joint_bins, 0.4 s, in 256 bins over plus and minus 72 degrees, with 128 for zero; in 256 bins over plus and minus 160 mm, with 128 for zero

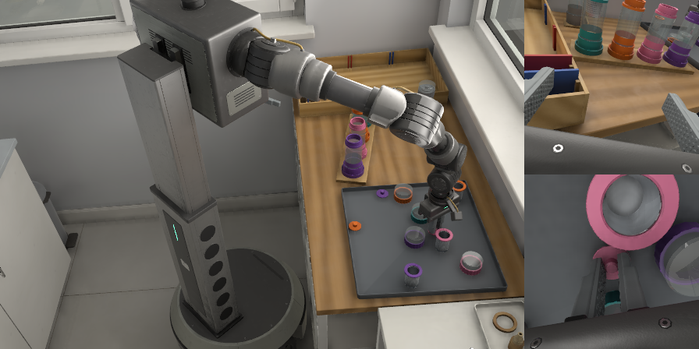R joints 67 69 -123 76 -35 3 23, 351 -622 25, 0 0 -100, -98 20 0, 14. L joints 4 31 -26 90 -42 17 16, 447 124 113, 38 -91 -17, -92 -39 0, 110. Torso joints 911. Base. Camera -691 -1180 1305, 45 59 -68, 74 -67 -9

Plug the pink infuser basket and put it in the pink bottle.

132 131 129 132 124 126 127 0 128 128 128 128 128 128 128 255 128 128 128 128
